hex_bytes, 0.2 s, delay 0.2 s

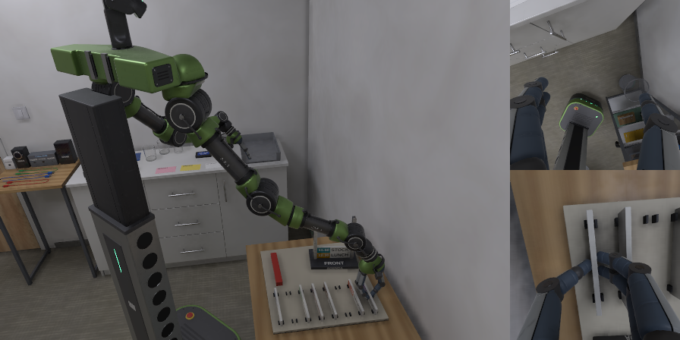R 348 1032 933, -7 97 -25, -99 -9 -9, 4, tips 0 -12 145, 12 10 146, -12 9 146. L -158 898 1842, 5 100 5, 95 -3 -30, 126, tips 0 75 145, 12 -74 147, -12 -74 147. Base. Camera 1870, -3 47 88, 100 6 0

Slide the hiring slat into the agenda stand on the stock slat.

820806783800800800FFF800800800800800800800800800800800800800800800000800800800800800800800800800800800800
